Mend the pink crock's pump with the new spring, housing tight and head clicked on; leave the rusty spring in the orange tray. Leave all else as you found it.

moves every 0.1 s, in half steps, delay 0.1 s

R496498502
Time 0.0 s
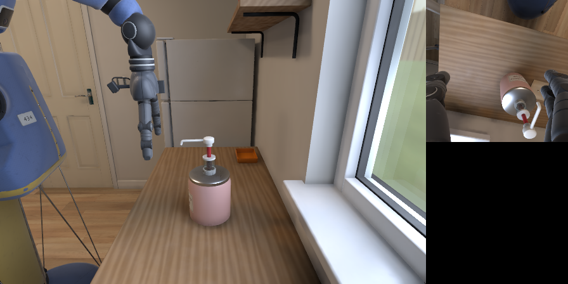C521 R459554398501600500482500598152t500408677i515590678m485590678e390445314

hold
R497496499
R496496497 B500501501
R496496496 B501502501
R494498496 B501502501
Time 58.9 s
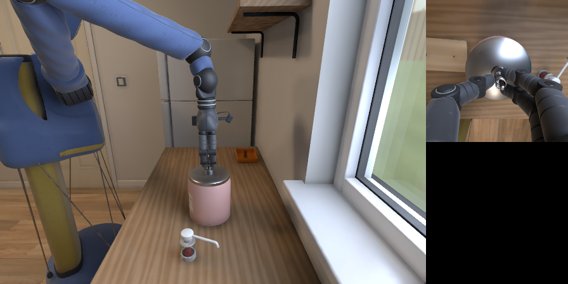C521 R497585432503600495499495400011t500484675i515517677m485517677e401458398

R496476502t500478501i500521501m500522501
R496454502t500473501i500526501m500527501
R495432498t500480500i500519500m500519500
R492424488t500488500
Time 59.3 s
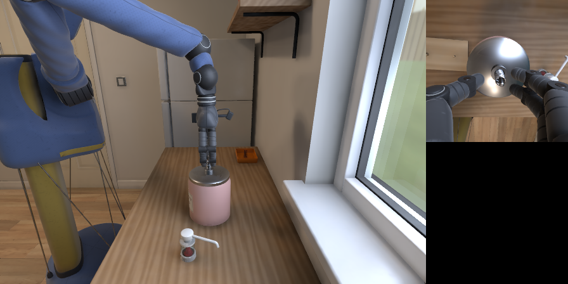C521 R497579432503600495499495400059t500459677i515541678m485541678e398454399

R486438462503500501500
R478464433
R472492407
R468512395501500502500
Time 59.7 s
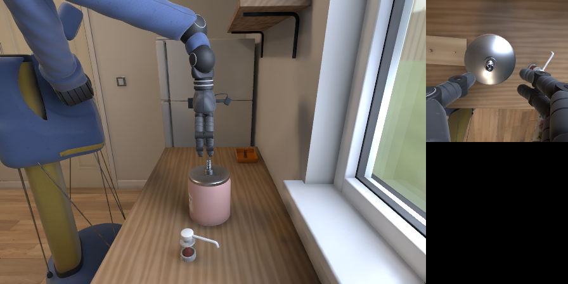C521 R494569422502600496500496400073t500451677i515547678m485548678e388450399

R468526395e473520477
R468534398501502502500
R470544403
R471556409500500500500
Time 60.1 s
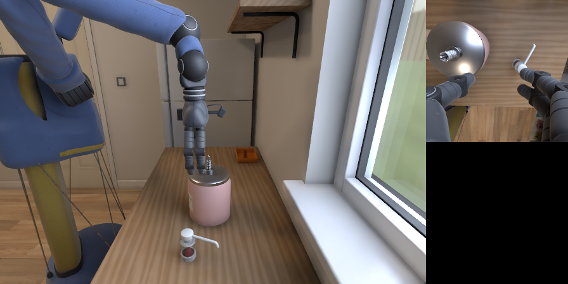C521 R488576400501600498499498400074t500451677i515547678m485548678e382453394

R475572421500500500500
R477586435500500500500
R485594456500500500500
R491592473500500500500e527556473
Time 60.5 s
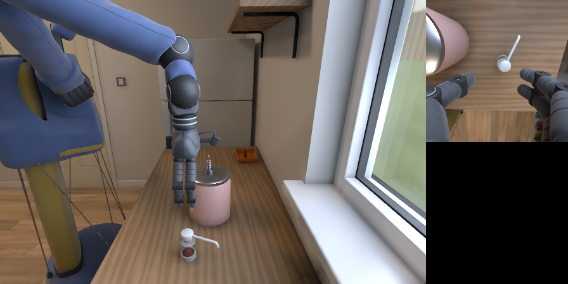C521 R484593384501600500499500400074t500451677i515547678m485548678e383460390

R495572489
R495548498
R497522504
R496504502500500500500
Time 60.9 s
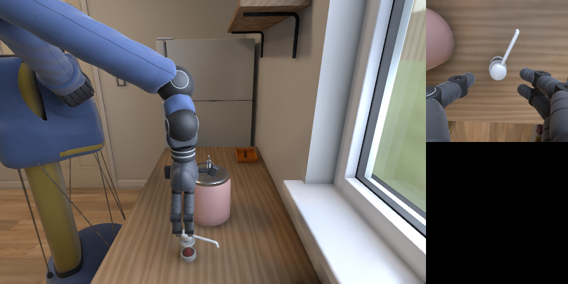C521 R483607382500600500499500400074t500451677i515547678m485548678e386466387

R498496501
R498496501
R498500501t500504500i500496500m500496500
R496512502t500505500i500495500m500495500
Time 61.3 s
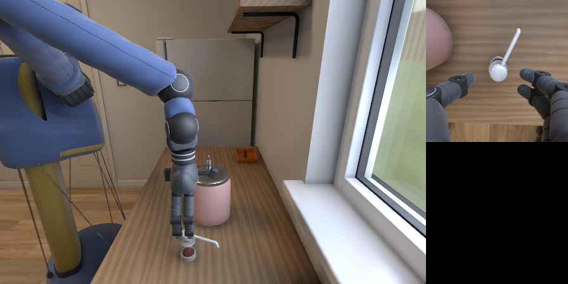C521 R483607382500600500499500400074t500451677i515547678m485548678e386467387

R496530502t500505500i500495500m500495500
R496550502t500505500i500495500m500495500
R498564501t500505500i500495500m500495500
R497562499t500505500i500495500m500495500e526546485
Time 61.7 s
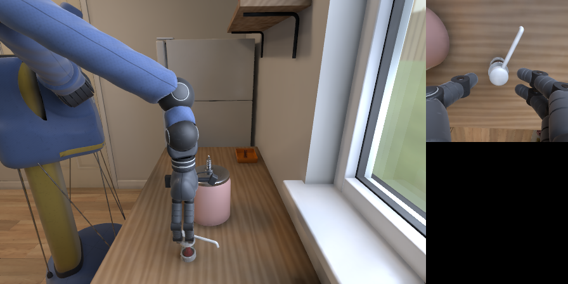C521 R483615382500600500499500400061t500457677i515541678m485542678e389471385

R496554502t500505500i500495500m500495500
R496536502t500505500i500495500m500495500
R496522502t500505500i500495500m500495500
R498508501t500505500i500495500m500495500
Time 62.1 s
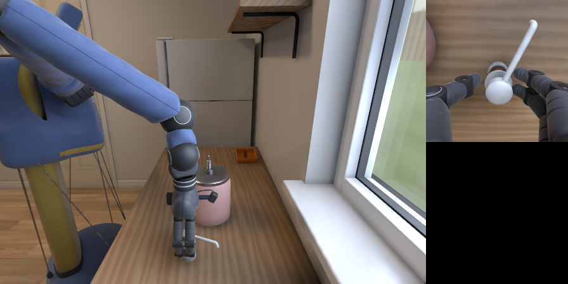C521 R483626382500600500499500400050t500464677i515536678m485536678e392477384

Rt500505500i500495500m500495500
Rt500505500i500495500m500495500
Rt500505500i500495500m500495500
Rt500505500i500495500m500495500
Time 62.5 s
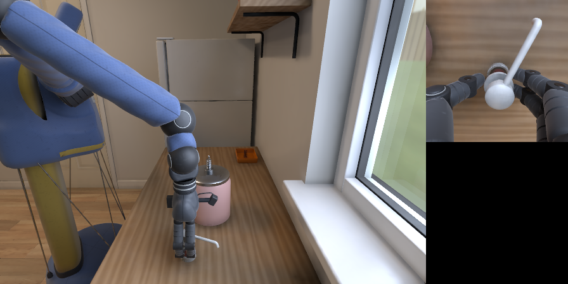C521 R483627382500600500499500400037t500470677i515530678m485530678e392477384

Rt500501500i500495500m500495500
Rt500505498i500496499m500496499
Rt500517494i500488496m500489496
Rt500527489i500481493m500481493
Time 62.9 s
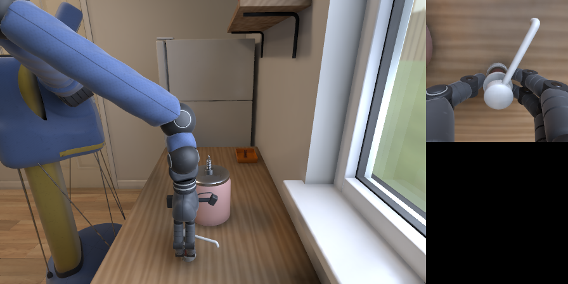C521 R483627382500600500499500400033t500472676i515527678m485527678e392477384

Rt500529488i500479492m500479492
Ri500478492m500478492
hold
R498494501
R498480501
R498462501
